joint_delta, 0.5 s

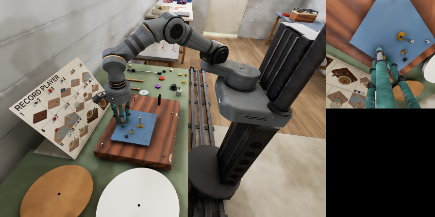R joints 25 -60 55 66 -19 69 116, 591 207 90, 1 0 -100, -99 16 -1, 38. Torso joints 743. Base. Camera 370 729 651, 5 -75 -66, -99 -12 6

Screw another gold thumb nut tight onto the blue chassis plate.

R556467410578497516343506
